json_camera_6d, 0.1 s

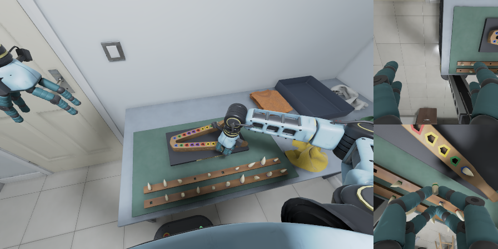R 176 117 641, 5 66 75, 73 -54 42, 5, tips 18 -11 130, 19 10 131, -19 5 131, -19 -5 131. L -381 -41 385, 0 62 79, 98 -16 13, 112, tips 19 66 131, 19 -66 131, -19 -66 131, -19 66 131. Base. Head -12 52. Camera 709, 0 -61 -79
{"right": {"position": [0.176, 0.117, 0.641], "rotation": [-0.682, -0.528, 0.506, 0.730, -0.535, 0.424], "gripper": 0.005, "thumb": [0.018, -0.011, 0.130], "index": [0.019, 0.010, 0.131], "middle": [-0.019, 0.005, 0.131], "ring": [-0.019, -0.005, 0.131]}, "left": {"position": [-0.381, -0.041, 0.385], "rotation": [-0.208, -0.771, 0.601, 0.978, -0.163, 0.129], "gripper": 0.112, "thumb": [0.019, 0.066, 0.131], "index": [0.019, -0.066, 0.131], "middle": [-0.019, -0.066, 0.131], "ring": [-0.019, 0.066, 0.131]}, "base": [0.000, 0.000, 0.000], "head": [-0.210, 0.908]}

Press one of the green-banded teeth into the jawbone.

{"right": {"position": [0.162, 0.088, 0.664], "rotation": [-0.200, -0.728, 0.655, 0.980, -0.159, 0.122], "gripper": 0.000, "thumb": [0.018, -0.001, 0.127], "index": [0.019, -0.005, 0.123], "middle": [-0.019, -0.011, 0.122], "ring": [-0.019, 0.012, 0.122]}, "left": {"position": [-0.381, -0.041, 0.385], "rotation": [-0.208, -0.770, 0.603, 0.978, -0.163, 0.129], "gripper": 0.112, "thumb": [0.019, 0.066, 0.131], "index": [0.019, -0.066, 0.131], "middle": [-0.019, -0.066, 0.131], "ring": [-0.019, 0.066, 0.131]}, "base": [0.000, 0.000, 0.000], "head": [-0.210, 0.907]}
